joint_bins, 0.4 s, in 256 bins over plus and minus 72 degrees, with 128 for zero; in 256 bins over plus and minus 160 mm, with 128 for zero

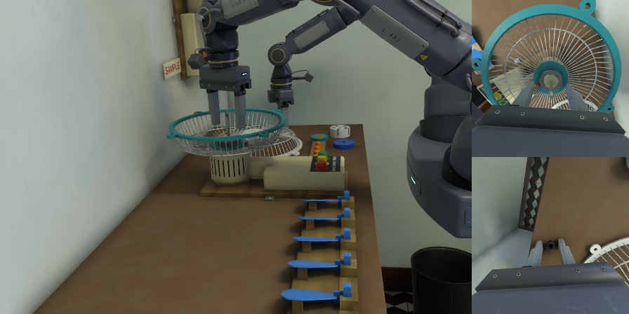R joints 47 48 31 74 -48 62 -25, 508 -471 14, 0 0 -100, -36 93 0, 32. L joints -12 54 23 64 -37 77 -79, 566 18 153, 0 0 -100, 87 -49 0, 64. Torso joints 468. Base. Camera 311 1009 407, 23 -92 -31, -97 -21 -8

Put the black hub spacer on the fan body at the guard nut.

128 128 128 128 128 128 128 25 126 124 132 120 128 141 128 56 129 128 128 128
